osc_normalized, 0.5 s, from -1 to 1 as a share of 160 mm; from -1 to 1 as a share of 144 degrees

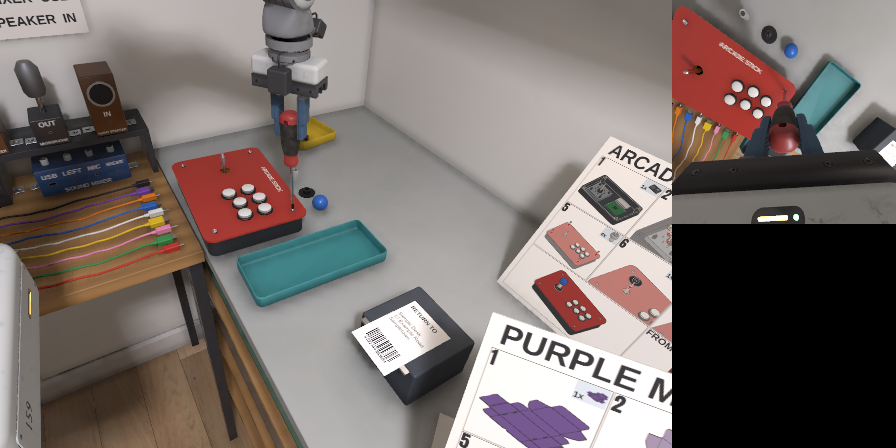R 581 255 222, 0 0 -100, 65 -76 0, 31. Base. Camera 319 -346 554, 40 66 -63, 88 -48 6

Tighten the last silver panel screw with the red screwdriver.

[-0.008, -0.004, 0.048, 0.000, 0.000, 0.212, 0.61, 0.000, 0.000, 0.000]
